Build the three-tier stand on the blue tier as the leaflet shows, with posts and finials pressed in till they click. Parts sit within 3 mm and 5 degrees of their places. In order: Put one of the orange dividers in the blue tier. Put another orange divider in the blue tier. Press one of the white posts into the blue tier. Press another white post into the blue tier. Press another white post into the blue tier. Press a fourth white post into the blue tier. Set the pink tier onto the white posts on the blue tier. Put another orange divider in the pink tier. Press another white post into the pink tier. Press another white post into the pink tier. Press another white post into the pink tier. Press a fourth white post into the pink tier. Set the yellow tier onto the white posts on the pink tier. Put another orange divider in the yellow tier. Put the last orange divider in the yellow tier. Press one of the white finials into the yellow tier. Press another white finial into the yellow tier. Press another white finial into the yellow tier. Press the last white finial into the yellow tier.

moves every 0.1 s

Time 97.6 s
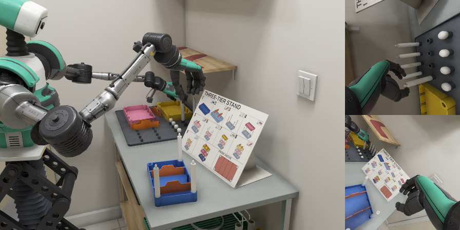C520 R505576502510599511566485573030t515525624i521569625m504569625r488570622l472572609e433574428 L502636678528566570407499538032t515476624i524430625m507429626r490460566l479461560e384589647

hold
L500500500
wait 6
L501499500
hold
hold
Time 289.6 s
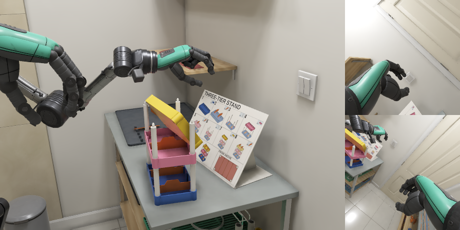C520 R453539359514599507588485546030t515525624i521569625m504569625r488570622l472572609e365550336 L516553471574564519435576501030t515475624i523430625m506431626r490460566l479461559e402584501

hold
hold
hold
hold
L498501506499499502500i500501500m500501500
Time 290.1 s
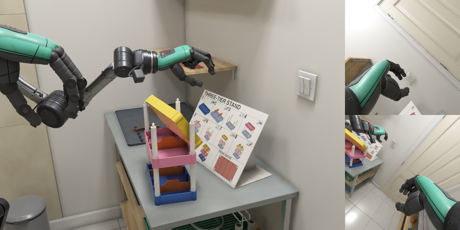C520 R453539358514599507588485546030t515525624i521569625m504569625r488570622l472572609e365550336 L517553471574564520435576501030t515475624i523430625m506431626r490460566l479461559e402584501

L496504511498498506500t501494499i500503500m500503499e502498511
L494509521496497511500t500498500i500502500m500502500e503496519
L491511529494497514500t500495499i500502499m500503499e502497517
L489513534493496517500t501490498i500505499m500506499r500499498l500499498e501498512
L488515535493495518500t500499500i500501500m500501500r500499500l501500500
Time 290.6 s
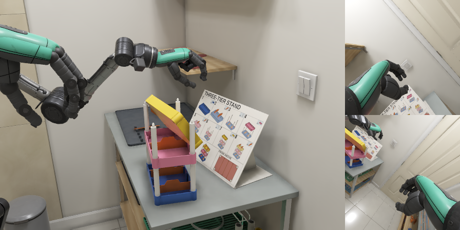C520 R453539358513599507588485546030t515525624i521569625m504569625r488570622l472572609e365550336 L513558482560578517422562492020t515469623i523434625m506435625r490460565l478461559e403583507

L489514535493495518500t500496499i500503500m500502499r500500499l500500499
L489514535494495518500t499506502i500498501m500496501r500500501l500500501
L489515536494495518500
L489516536493496518500t500505501r500500501
L489515536493496518500
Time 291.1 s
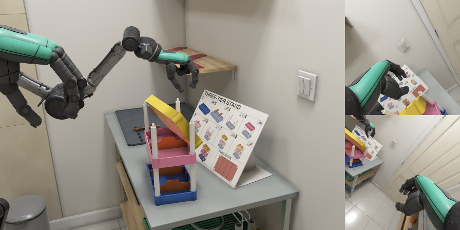C520 R453539358514599507588485546030t515525624i521569625m504569625r488570622l472572609e365550336 L505568502528596509407529477024t515472625i523434626m506433625r490459566l478461559e404581511

L489515536493495518500
L490515536493495518500
L490516536493495518500
L490515536494495518500
L489516535494495518500
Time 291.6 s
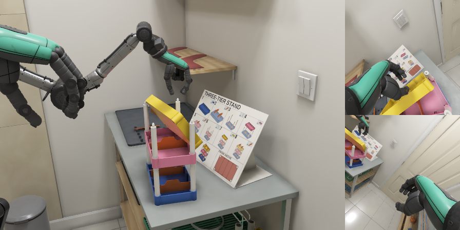C520 R453539358514599507588485546030t515525624i521569625m504569625r488570622l472572609e365550336 L499576520496600498406496467024t515473624i523434626m506433625r490460566l478461559e407575516

L489516536493495518500
L489517536493495518500
L490516535494496517500
L491515532494496516500
L493511525496497512500
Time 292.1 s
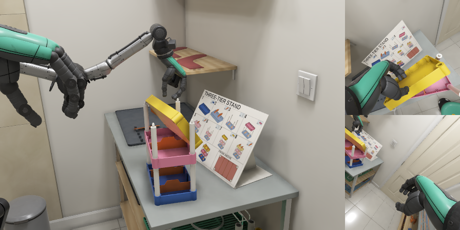C520 R453539358514599507588485546030t515525624i521569625m504569625r488570622l472572609e365550336 L492585538467593485415464462024t515473624i523434626m506433625r490460566l478461559e411565523

L495507517497498508500
L497503508
hold
hold
hold
hold
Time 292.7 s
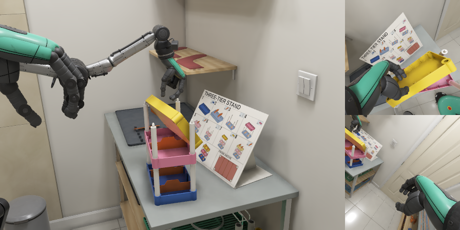C520 R453539358514599507588485546030t515525624i521569625m504569625r488570622l472572609e365550336 L491586541463591483417459462024t515473624i523434626m506433625r490460566l478461559e412562524

hold
L500500500
L500500499
hold
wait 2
L497501500501499500500
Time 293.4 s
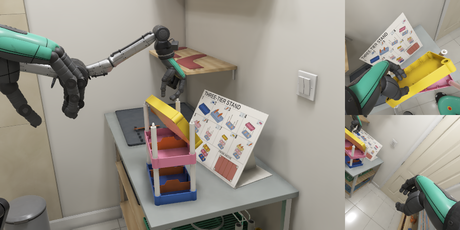C520 R453539358514599507588485546030t515525624i521569625m504569625r488570622l472572609e365550336 L491586540463591483417459462024t515473624i523434626m506433625r490460566l478461559e412562524

L493503500
L489506499
L487508497
L486509496501499500500
L486509495
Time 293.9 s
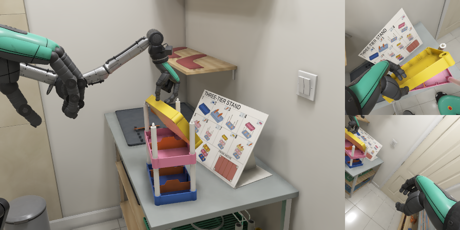C520 R453539358513599507588485546030t515525624i521569625m504569625r488570622l472572609e365550336 L486590539464592484417461460024t515473624i523434626m506433625r490460566l478461559e408570525

L489507496500500501500
L493505497
hold
L499501499
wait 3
Lt500494500i500506500m500505500
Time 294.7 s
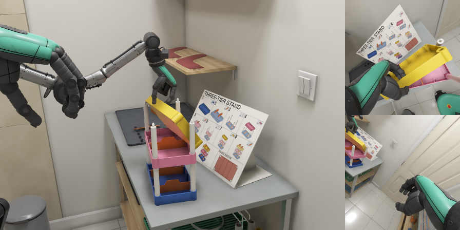C520 R453539358514599507588485546030t515525624i521569625m504569625r488570622l472572609e365550336 L483592538463591484418460460024t515473624i523434626m506433625r490460566l478461559e405574525

hold
Li500506500m500505500
Lt500496500i500506500m500506500
Lt500496500i500506500
Lt500496500i500507500m500506500
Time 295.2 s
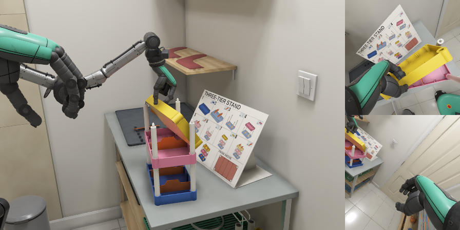C520 R453539358513599507588485546030t515525624i521569625m504569625r488570622l472572609e365550336 L483592538463591484418460460009t515465624i524442626m506441626r490460566l478461559e405574525

Lt500496500i500501499m500506499
Lt500495500m500506499
Lm500501499
Lt500497499i499504500m500503499
Lt501490496i499508498m500507496r500500498l501500498
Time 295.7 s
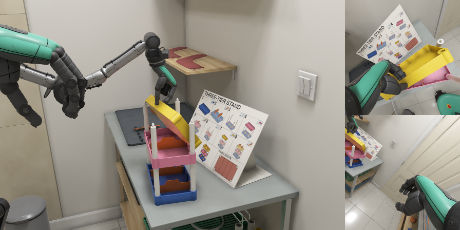C520 R453539358513599507588485546030t515525624i521569625m504569625r488570622l472572609e365550336 L483592538463591484418460460003t515461625i524443626m506444626r490460566l478461559e405574525

Lt501484493i498512496m499511494r500500497
Lt502482492i498511495m499511494l501500497
Lt502482493m499511495r500500497
Lt502482493r500500497l500500498
Ll500500498
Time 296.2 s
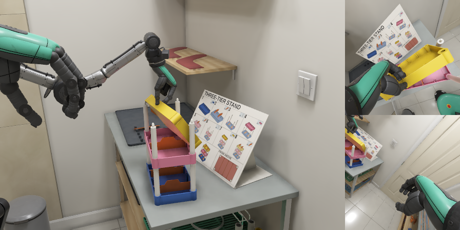C520 R453539358513599507588485546030t515525624i521569625m504569625r488570622l472572609e365550336 L483592538463591484418459460000t515460624i524446625m506446625r490460562l479461556e405574525

Lr500500497l500499498
hold
Lr500499497l500499498
L499498500
hold
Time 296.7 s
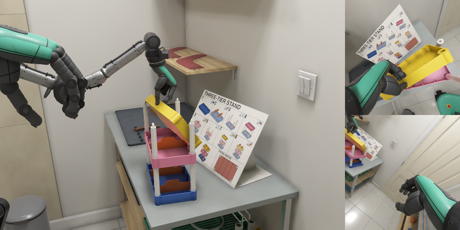C520 R453539358513599507588485546030t515525624i521569625m504569625r488570622l472572609e365550336 L483592538463591484418459460000t515460624i524446625m506446626r490459558l479459553e405574525

L500498500r499499498l500499498
hold
hold
L498497500500500499500i497510496r500498499
L497495501
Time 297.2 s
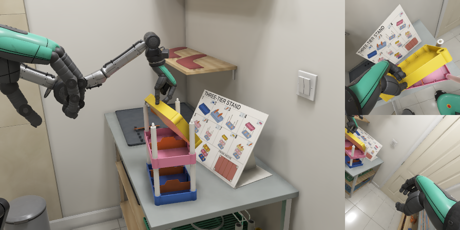C520 R453539358513599507588485546030t515525624i521569625m504569625r488570622l472572609e365550336 L483591538463591484418460460000t515460624i524446625m506446625r490458556l478458551e405574525

L495493501500500498500
L494491501500500497500
L493489500500500496500
L492488500500500496500
L491487499501500494500
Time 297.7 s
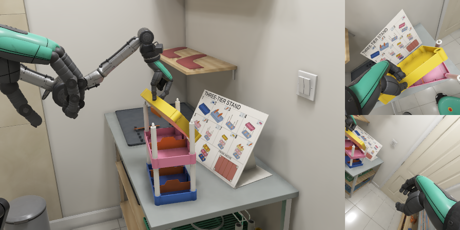C520 R453539358513599507588485546030t515525624i521569625m504569625r488570622l472572609e365550336 L480587538468593484416464460000t516460624i523445625m506447625r490457556l478458551e403576526

L489486498503500493500
L487485497504500492500
L486484497504500491500
L485482497504500489500
L485482497505500489500
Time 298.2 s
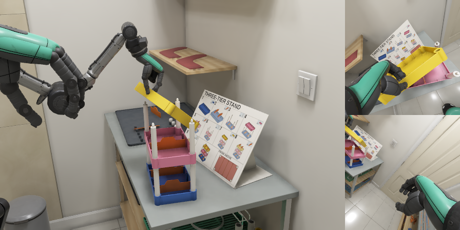C520 R453539358513599507588485546030t515525624i521569625m504569625r488570622l472572609e365550336 L474580537483598490411480459000t516460624i523445625m506447625r490457556l478458551e397583526

L488485497504500491500t501483493i498512496m500508496
L491489498503500494500
L495494499
hold
hold
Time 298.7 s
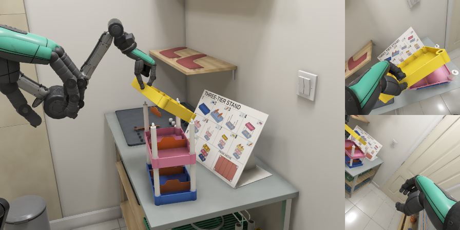C520 R453539358513599507588485546030t515525624i521569625m504569625r488570622l472572609e365550336 L471575536492600495410491458000t516460624i523446626m507447625r490457556l478458551e394586527

hold
hold
L497496500500501497500
L495494499500502494500
L491491497501503489500
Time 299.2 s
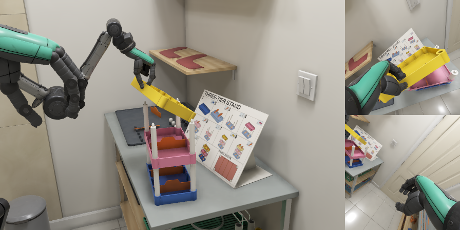C520 R453539358513599507588485546030t515525624i521569625m504569625r488570622l472572609e365550336 L470575535495600495409494459000t516460624i523446626m507447625r490457556l478458551e393587527

L488490496501504486500
L488491496502506484500
L489494497503507484500
L492499498505507484500
L495503499505507484500
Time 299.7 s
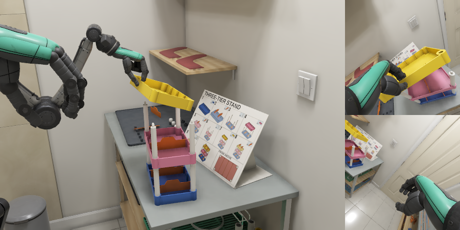C520 R453539358513599507588485546030t515525624i521569625m504569625r488570622l472572609e365550336 L466571534518598498407517468000t515460624i523446626m507447625r490457556l478458551e381596525

L498506499505507484500e465518497
L501508499505507484500
L505511500504508485500
L508513500503508487500
L508512500502506490500
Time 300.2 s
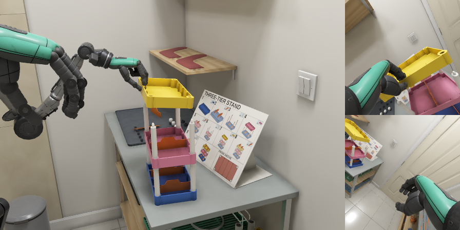C520 R453539358514599507588485546030t515525624i521569625m504569625r488570622l472572609e365550336 L468576533545589502412545485000t515461624i523446626m507447625r490457556l478458551e365603523

L506508500501504493500
hold
L500500500500501498500
hold
hold
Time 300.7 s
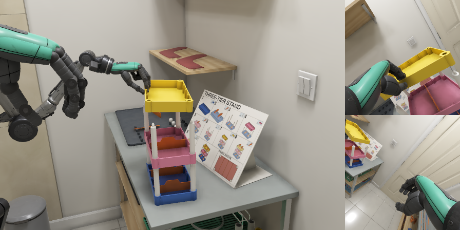C520 R453539358513599507588485546030t515525624i521569625m504569625r488570622l472572609e365550336 L470578533550586501414550489000t515460624i523446626m507446626r490457556l478458551e362605522

hold
L500500499500499499500
L500503499500498498500
L499507498499497497500e490503496
L497510498499496497500e485503498
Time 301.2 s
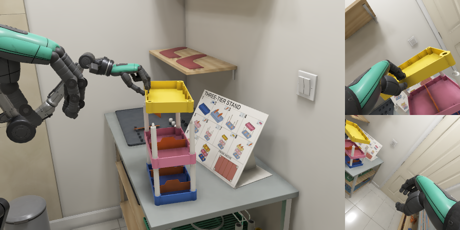C520 R453539358513599507588485546030t515525624i521569625m504569625r488570622l472572609e365550336 L470580533552585502416552487000t515460624i523446626m507446626r490457556l478458551e360605521

L497511497500496497500e483503498
L497511497500496496500e484503497
L498508498500496497500e487502499
L498505499500497498500e491501502
Le495499503
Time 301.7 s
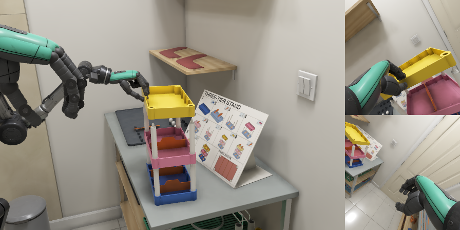C520 R453539358514599507588485546030t515525624i521569625m504569625r488570622l472572609e365550336 L469584532555583505419555481000t515461624i523446626m507446626r490457556l478458551e353606521

L499501500
hold
hold
Lt503483493
hold
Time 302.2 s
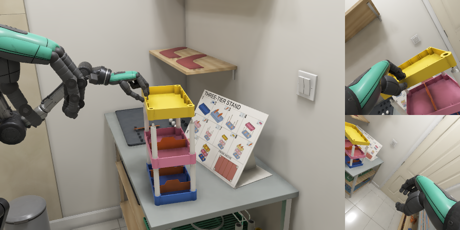C520 R453539358513599507588485546030t515525624i521569625m504569625r488570622l472572609e365550336 L469585532555583505419555481000t515461624i523446626m507446626r490457556l478458551e352606521

hold
L500500499499500499500
L500502499499499498500
L500504499e496501498
L500505499499498499500e495500503
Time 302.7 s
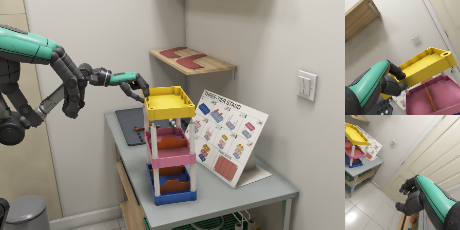C520 R453539358513599507588485546030t515525624i521569625m504569625r488570622l472572609e365550336 L469586531556582505420556480000t515461624i523446626m507446626r490457556l478458551e352607520

L500505500e494499507
L499506501e493498507
L499507500e493499504
L499507500
L499506500
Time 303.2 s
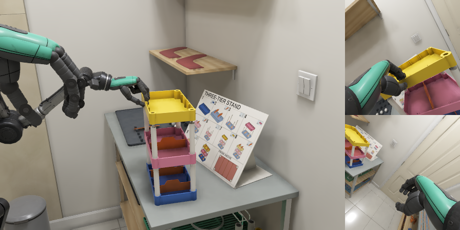C520 R453539358514599507588485546030t515525624i521569625m504569625r488570622l472572609e365550336 L469590531556583505420556478000t515461624i523446626m507446626r490457556l478458551e349606523

L500506500
L500506500
L500505500t504483494i498511495m499510495
L499503500
hold
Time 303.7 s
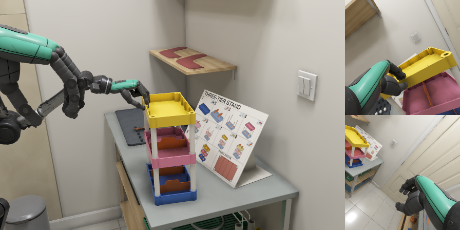C520 R453539358513599507588485546030t515525624i521569625m504569625r488570622l472572609e365550336 L469592531557582505420556478000t515461624i524447625m507446626r490457556l478458551e347606522

hold
hold
L500499500t502491497i499505498m499505497
L501498500t500501500i500501500m500501500
Li500499500m500499500
